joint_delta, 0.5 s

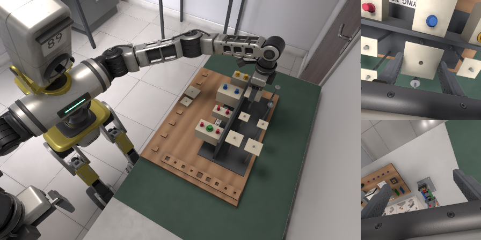R joints 150 36 -125 81 -47 104 -145, 420 -240 370, 0 0 -100, 0 100 0, 110. L joints 103 55 -83 45 83 -107 3, 500 522 204, 0 -1 -100, -23 97 -1, 61. Torso joints 383. Base. Camera 671 -102 877, -37 41 -83, 74 67 0

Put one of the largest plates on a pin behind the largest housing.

R500500500499500500500500 L490495499488494514491494 B500500500
